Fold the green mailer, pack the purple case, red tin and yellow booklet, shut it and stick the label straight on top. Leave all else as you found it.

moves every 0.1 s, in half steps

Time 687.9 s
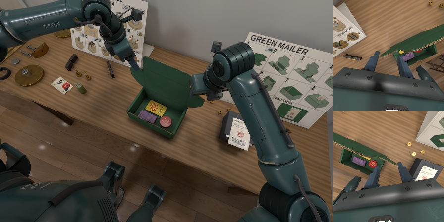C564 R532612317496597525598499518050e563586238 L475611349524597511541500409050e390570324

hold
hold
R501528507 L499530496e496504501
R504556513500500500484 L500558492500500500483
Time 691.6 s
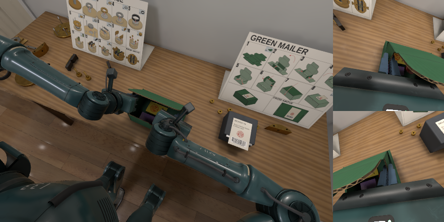C564 R516635305532572561586506449002e565596236 L474633326534572560591493458005e392564322

R493530487524488473500 L490536490537510501500
R495518491513490482500e497508503 L493526495524506505500
hold
R496502498 L497510503502496511500
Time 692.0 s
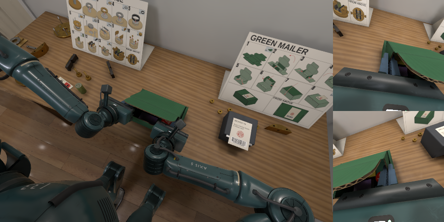C564 R516639303536559572589502454002e565598235 L473636324541559569588495452004e396567323

hold
hold
L497510503502496511514
hold
hold
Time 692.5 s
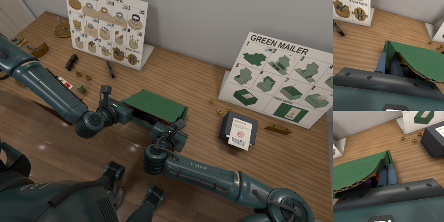C564 R516639303536559572589502454002e565598235 L472637324540559570588497453018e397567323

hold
L503500497500498508500
L493478474482498516500
L478450452465496521526
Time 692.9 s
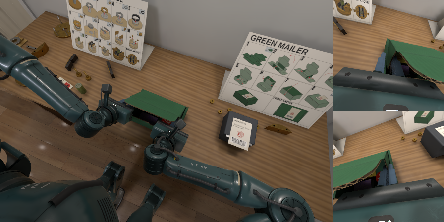C564 R516638303536559572589502454002e565598235 L471637324537563568589498454018e395564322

L454442471453478508500
R499502501 L440452506448456491540e402490482
L461472520454438480540e442500491
L494488514464428476540e499500499
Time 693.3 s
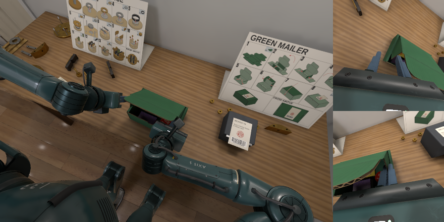C564 R515638303536560571589500455002e565598236 L461626320525583549596484478041e380560318

L511496512468422478540e523500504
L514494512470422476540e521502505
L514496512470422476540e520504506
L515496513470422476536e514506506
